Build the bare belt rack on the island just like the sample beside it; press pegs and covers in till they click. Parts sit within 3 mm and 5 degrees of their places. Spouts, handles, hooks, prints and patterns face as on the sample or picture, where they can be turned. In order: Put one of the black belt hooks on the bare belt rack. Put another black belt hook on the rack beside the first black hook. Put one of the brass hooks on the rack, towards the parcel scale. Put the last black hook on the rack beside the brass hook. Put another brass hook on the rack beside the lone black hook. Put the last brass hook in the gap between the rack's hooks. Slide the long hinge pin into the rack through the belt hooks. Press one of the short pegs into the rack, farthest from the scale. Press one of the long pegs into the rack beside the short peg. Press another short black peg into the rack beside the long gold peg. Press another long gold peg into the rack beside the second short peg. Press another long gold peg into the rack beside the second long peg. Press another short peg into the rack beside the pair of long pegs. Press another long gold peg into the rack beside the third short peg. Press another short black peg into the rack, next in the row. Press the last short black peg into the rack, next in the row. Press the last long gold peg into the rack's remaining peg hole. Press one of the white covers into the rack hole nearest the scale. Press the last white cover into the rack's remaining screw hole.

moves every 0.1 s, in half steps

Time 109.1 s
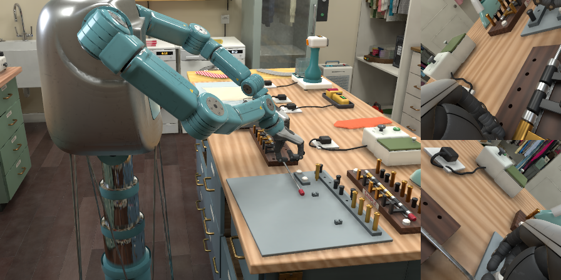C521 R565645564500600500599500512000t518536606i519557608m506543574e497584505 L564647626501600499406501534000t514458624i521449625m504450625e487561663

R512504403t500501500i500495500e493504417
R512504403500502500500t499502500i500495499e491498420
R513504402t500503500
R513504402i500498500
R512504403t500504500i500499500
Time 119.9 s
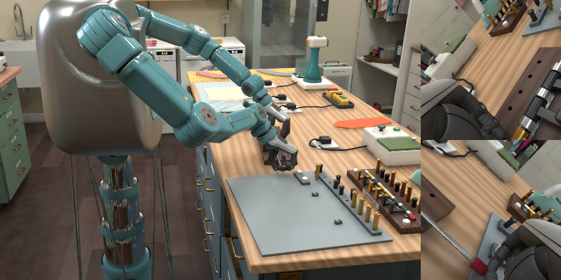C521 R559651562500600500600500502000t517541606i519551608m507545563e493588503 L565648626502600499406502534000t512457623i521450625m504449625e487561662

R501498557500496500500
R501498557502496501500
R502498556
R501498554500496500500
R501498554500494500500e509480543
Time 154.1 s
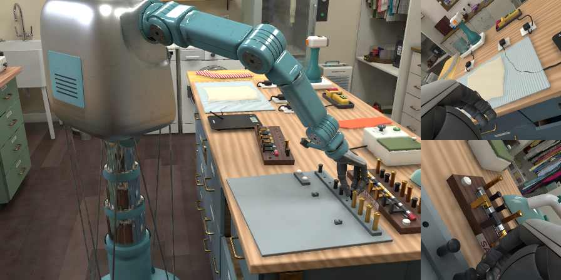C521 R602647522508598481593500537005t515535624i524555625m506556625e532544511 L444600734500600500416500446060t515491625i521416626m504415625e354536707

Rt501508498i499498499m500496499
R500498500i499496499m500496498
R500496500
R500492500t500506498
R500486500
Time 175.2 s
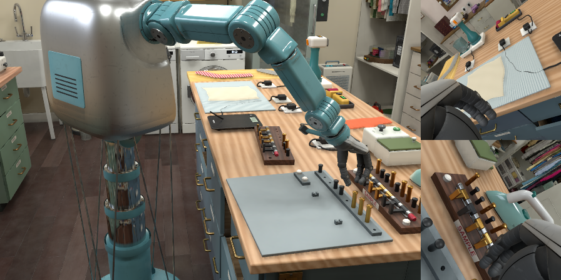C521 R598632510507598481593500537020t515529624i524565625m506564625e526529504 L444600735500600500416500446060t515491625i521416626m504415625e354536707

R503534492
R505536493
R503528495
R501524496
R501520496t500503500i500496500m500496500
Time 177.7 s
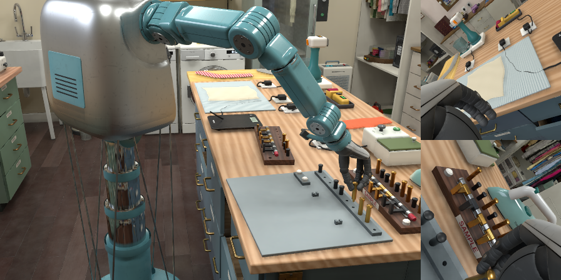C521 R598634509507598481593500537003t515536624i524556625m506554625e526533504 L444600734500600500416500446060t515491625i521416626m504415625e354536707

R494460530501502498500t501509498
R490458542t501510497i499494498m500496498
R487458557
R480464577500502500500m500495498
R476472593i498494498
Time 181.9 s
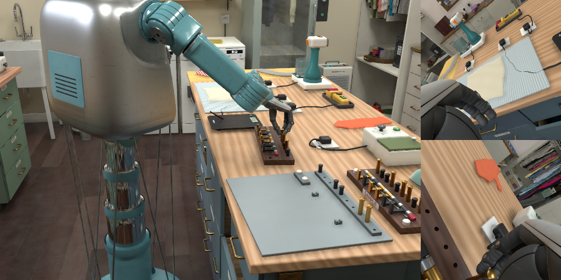C521 R568640624510598481596495526002t515537624i524555625m506553625e530583554 L444600734500600500416500446060t515491625i521416626m504415625e354536707

R501518491
R500524493
R499530494t501514495i498493497
R499532494t502515495i499494498m499493497
hold
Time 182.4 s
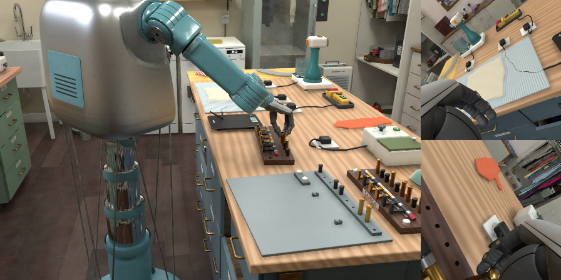C521 R568642624510598482596495526001t514537624i524554624m506553624e530583554 L444600734500600500416500446060t515491625i521416626m504415625e354536707

hold
hold
R500510497t502511497i498495499m500495498
R500498500t501504499i499498499m500498499
R500496500t500499500i500500499m500500499
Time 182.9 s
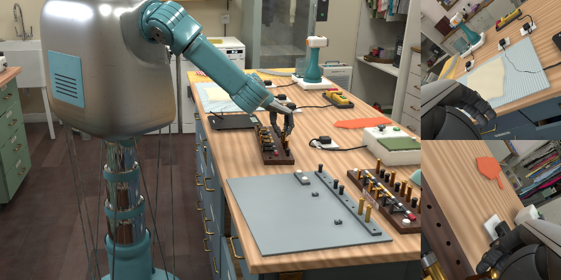C521 R568642624509598481596496526002t514537624i524555625m506554625e530584554 L444600734500600500416500446060t515491625i521416626m504415625e354536707

R501496498t500499500i500501500m500501500
R501494498t500498500i500502500m500502500
R501488498t500498500i500502500m500502500
R502474497t500494500i500506500m500507500
R505462486i500507500m500508500
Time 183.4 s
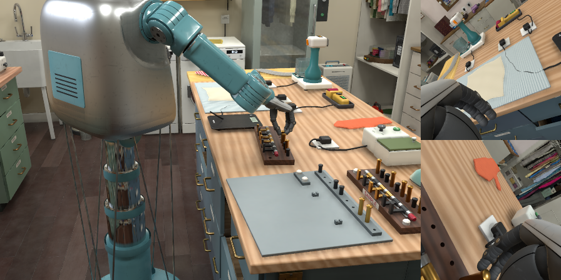C521 R568638623509598481596496526013t514532624i525561625m506560625e530583553 L444600735500600500416500446060t515491625i521416626m504415625e354536707

R512454462500498500500t501496500i499506500
R517454434i499502500
R523462416499496502500
R527474406e515440410
R529482403499496502500
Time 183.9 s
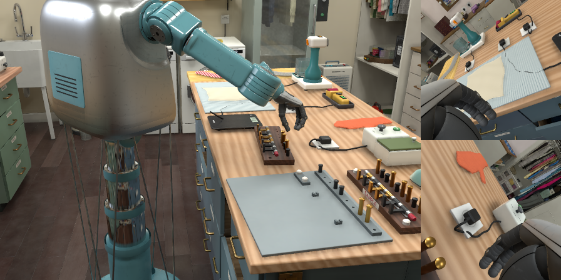C521 R574628603510598481596496529019t515530624i524564625m506564625e534572535 L444600734500600500416500446060t515491625i521416626m504415625e354536707

R529488400500496503500
R528492398500496503500
R529496396499496502500
R532500395499496502500
R532502395
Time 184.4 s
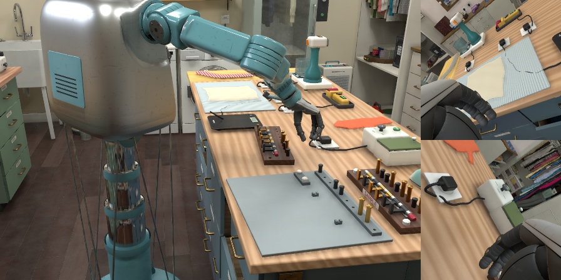C521 R582627575509598481595498533019t515530624i524564625m506564625e534550515 L444600734500600500416500446060t515491625i521416626m504415625e354536707

R529502396499498502500
R528504398499496502500
R530510399499496502500
R530514402499496502500
R527522406500496503500
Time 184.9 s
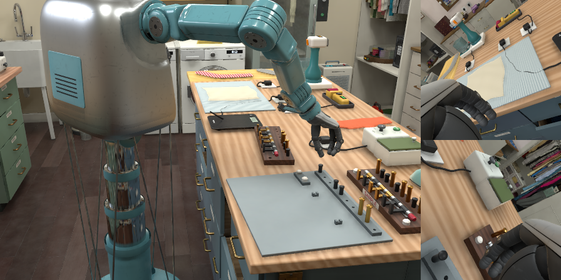C521 R590629548508598481593499536019t515530624i524564625m506564625e532530510 L444600734500600500416500446060t515491625i521416626m504415625e354536707

R523530416
R516536443500498500500
R509538470
R504524488
hold
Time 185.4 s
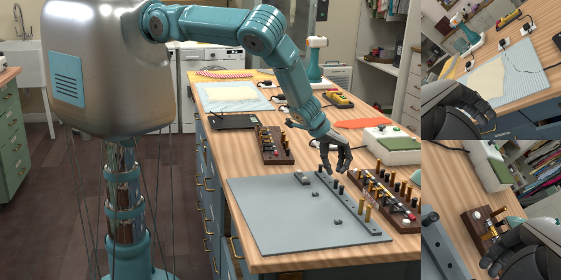C521 R593637537508598481593500537019t515530624i524564625m506564625e532532509 L444600734500600500416500446060t515491625i521416626m504415625e354536707

hold
hold
hold
R502518497
R502536494
R503544492
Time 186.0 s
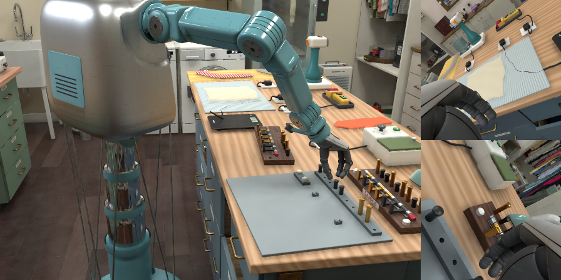C521 R593642536508598481593500537019t515530624i524564625m506564625e532536510 L444600734500600500416500446060t515491625i521416626m504415625e354536707

R503540492t500502500i500498500m500498500
R503526495t500504500i500496500m500496500
R501510498i500496500
R500502500t500503500i500496500m500496500
Rt500503500i500496500m500496500
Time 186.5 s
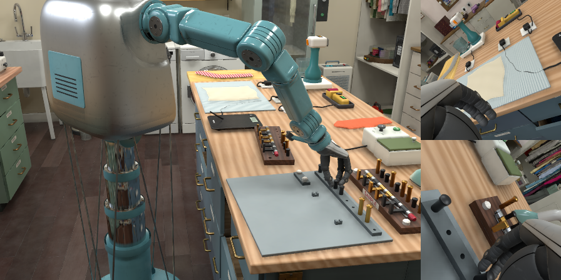C521 R594646535508598481593500537010t515534624i524559625m506559625e531542510 L444600734500600500416500446060t515491625i521416626m504415625e354536707

Ri500496500m500496500
Rt500503500i500495500m500496500
Rt500503500i500495500m501500500
Rt500498500i500495500
Rt500502499i499499499m500498499
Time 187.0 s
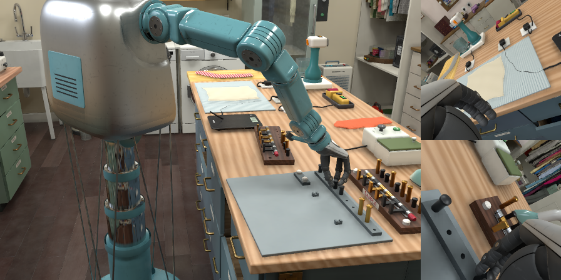C521 R594646535508598481593500537006t515534624i524554626m507557625e531542510 L444600734500600500416500446060t515491625i521416626m504415625e354536707

Rt501506498i499498498m499495498
Rm500496499
Rt500507498i499497499m500497499
Rt500507498
R502496501
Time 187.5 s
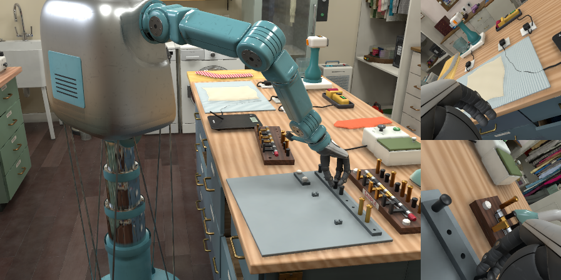C521 R594646535508598481593500537004t516536624i523554625m506556625e531542510 L444600734500600500416500446060t515491625i521416626m504415625e354536707

R502492501m500496498
R502486501t500507498
R500478500i499496499
R499466504
R496456512t500508498
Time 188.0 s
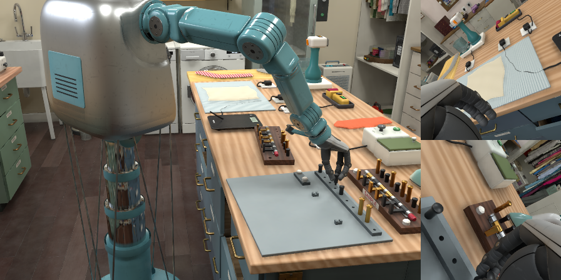C521 R594641536508598481593500537004t515536624i523554625m507556625e532537510 L444600734500600500416500446060t515491625i521416626m504415625e354536707

R491448537
R484446564500502500500
R477454584500504500500
R473468594t500510497i499496498m499495498
R473480601500502500500
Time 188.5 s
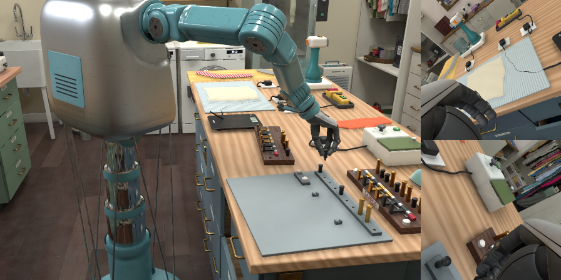C521 R588629556508598481594499535003t515537624i523554625m506556625e532532510 L444600735500600500416500446060t515491625i521416626m504415625e354536707

R472486605501504498500
R471490607501504498500t500509497
R470494608500504500500
R471498610500504500500
R471500610e509592563
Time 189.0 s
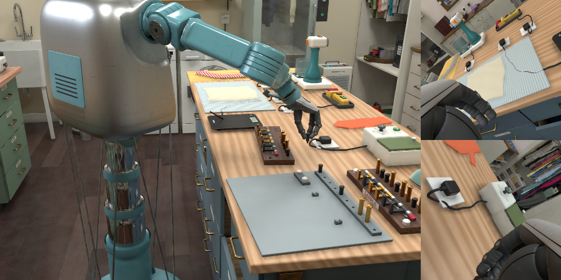C521 R581627585508598481595499531003t515537624i523554625m506556625e534554517 L444600734500600500416500446060t515491625i521416626m504415625e354536707

R471500610501504498500
R471500610
R470500608500504497500
R470500608
R470504608501504498500
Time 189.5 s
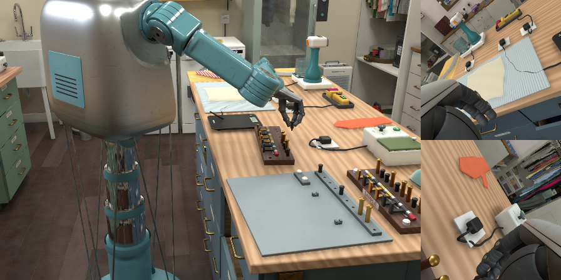C521 R574626612508598481596497529003t515537624i523554625m506556625e535574541 L444600734500600500416500446060t515491625i521416626m504415625e354536707

R472512605t499508497
R476532586501502498500
R482554561e482524563
R491560530
R499552509
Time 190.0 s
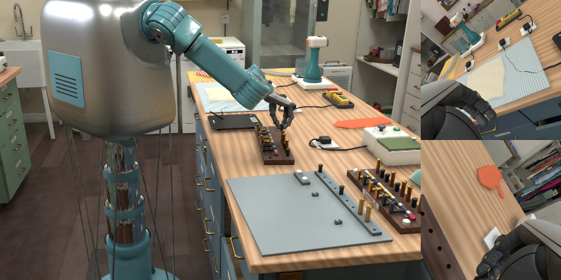C521 R568638631509598481596497527003t515537624i523554625m506556625e531583561 L444600735500600500416500446060t515491625i521416626m504415625e354536707

R500530500
R498510499500502500500
hold
R500500500500500500500
R502502501
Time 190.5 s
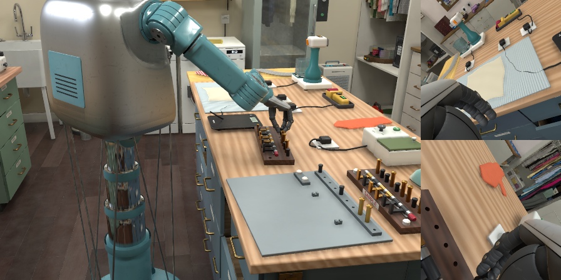C521 R568640631509598481596497526003t515537624i523554625m506556625e529584562 L444600734500600500416500446060t515491625i521416626m504415625e354536707

R500508503
R499516504
R499518502
R500516500
R500512500
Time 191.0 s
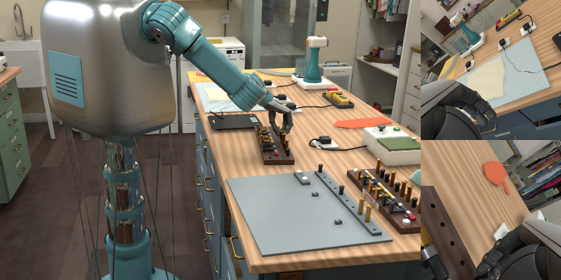C521 R568644632509598481596497526003t515537624i523554625m506556625e528585563 L444600734500600500416500446060t515491625i521416626m504415625e354536707

R498512499
Rt499509497i500497499m500494497
hold
hold
R501510496t500513496i499496499m500493497
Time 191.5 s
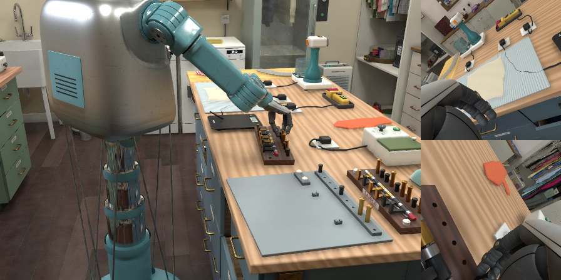C521 R568645632509598481596496526003t514537624i524553625m506556625e528585563 L444600734500600500416500446060t515491625i521416626m504415625e354536707

R501514496t500514495i499495498m499492496
R499518494
R499524494
R500530493
R499532492
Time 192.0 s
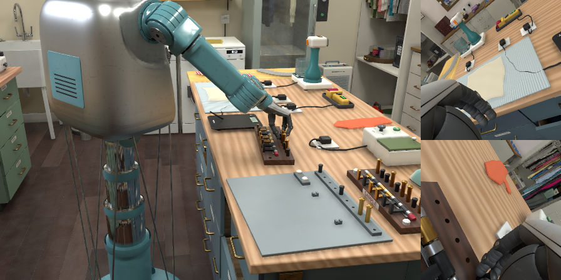C521 R568647632509598481596496527001t514538623i524552624m505556624e527586563 L444600734500600500416500446060t515491625i521416626m504415625e354536707

R499528494t503514495i498495498m500493497
hold
hold
R500510497t502510497i499497499m500495499
R500500500t501503499i500499499m500498499
R502498501t500499500i500500499m500500499
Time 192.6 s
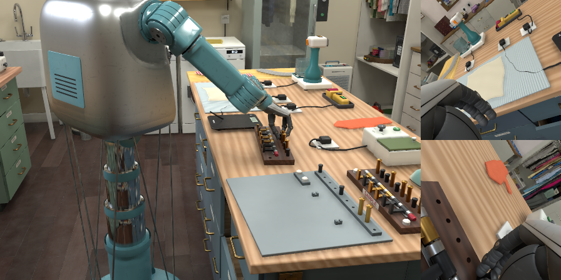C521 R568647632509598481596496526002t514537623i523552624m505556624e527586563 L444600734500600500416500446060t515491625i521416626m504415625e354536707

R500496500t500499500i500501500m500501500
R500494500t500499500i500502500m500502500
R500490500t500498500i500502500m500502500
R500474500t500495500i500507500m500504500
R501458496t501495500i500509501m501506500
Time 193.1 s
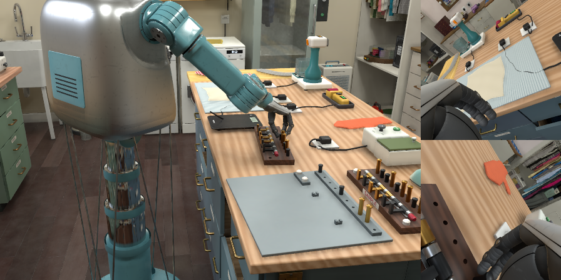C521 R568645632509598481596497526008t513534623i523555624m505560625e528585563 L444600734500600500416500446060t515491625i521416626m504415625e354536707

R506442477t501496501i500508501m501505500e522476472
R511434456t501498501m501502501
R517442434499498502500
R520458416
R524474404499498502500
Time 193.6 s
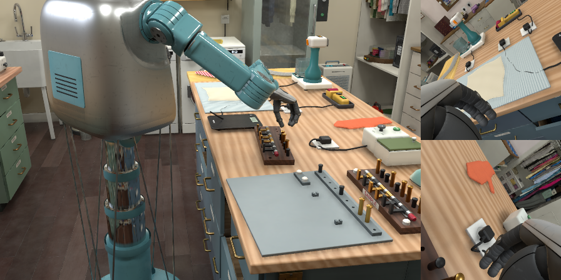C521 R571629618509598481596497527020t514529624i524564625m506564625e534578548 L444600734500600500416500446060t515491625i521416626m504415625e354536707

R524484400500498500500
R526490398500498500500
R525494395499498502500
R526498394499498502500e501418415
R526500394499496502500
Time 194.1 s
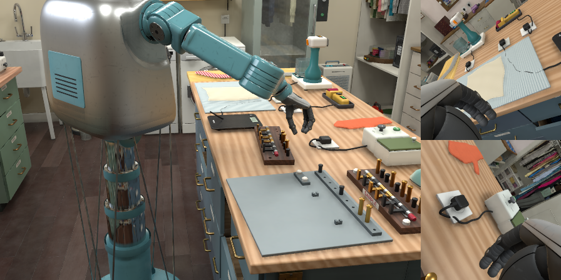C521 R578627591509598481596497530020t514530624i524564625m506564625e534562523 L444600734500600500416500446060t515491625i521416626m504415625e354536707

R526502394
R526500394502498501500
R526500394502498501500
R526500394499498502500
R526500394499498502500
